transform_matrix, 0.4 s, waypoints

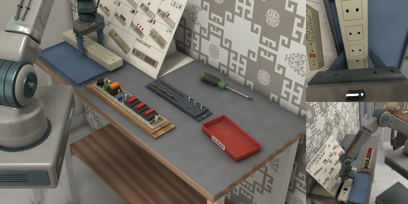R 177 585 34, 0 0 -100, -75 -66 0, 76. Base. Camera 434 -976 951, -1 80 -60, 100 1 -1
matrix: 0.663 -0.748 -0.002 0.177 -0.748 -0.663 0.000 0.585 -0.001 0.002 -1.000 0.034; gripper: 0.076
base: 0.000 0.000 0.000

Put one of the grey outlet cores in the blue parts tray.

matrix: 0.663 -0.749 -0.002 0.177 -0.749 -0.663 0.001 0.585 -0.002 0.001 -1.000 0.050
